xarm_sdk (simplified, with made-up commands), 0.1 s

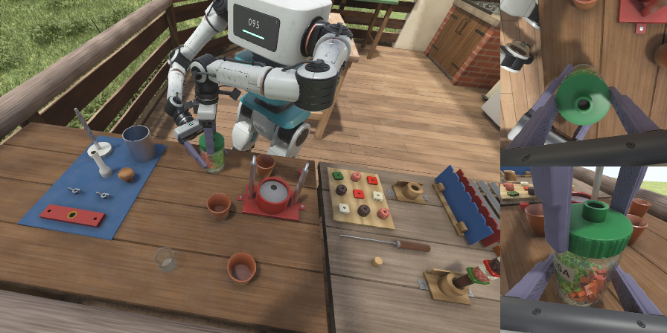R 407 79 47, 0 91 -42, 100 0 0, 88. L 407 72 128, 0 0 -100, 69 72 0, 85. Base. Camera 764 568 670, -51 -44 -74, -70 71 6
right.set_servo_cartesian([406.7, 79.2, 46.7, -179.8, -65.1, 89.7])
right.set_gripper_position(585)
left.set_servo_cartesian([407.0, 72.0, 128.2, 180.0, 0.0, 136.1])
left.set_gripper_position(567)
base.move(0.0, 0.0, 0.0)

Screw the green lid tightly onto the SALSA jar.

right.set_servo_cartesian([406.6, 79.3, 46.7, -179.7, -65.1, 89.8])
right.set_gripper_position(494)
left.set_servo_cartesian([406.5, 72.9, 125.2, 180.0, 0.0, 108.9])
left.set_gripper_position(468)
